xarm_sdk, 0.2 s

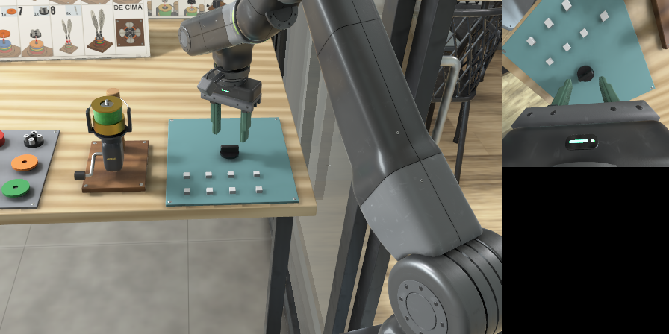R 674 100 62, 0 0 -100, 67 75 0, 52. Base. Camera -300 379 734, 76 -25 -60, -29 -96 4
arm.set_servo_cartesian([674.4, 99.9, 62.1, -179.7, 0.0, 138.2])
arm.set_gripper_position(401)
base.move(0.0, 0.0, 0.0)

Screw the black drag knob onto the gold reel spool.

arm.set_servo_cartesian([673.9, 100.2, 56.2, -179.7, -0.1, 138.4])
base.move(0.1, 0.0, 0.0)
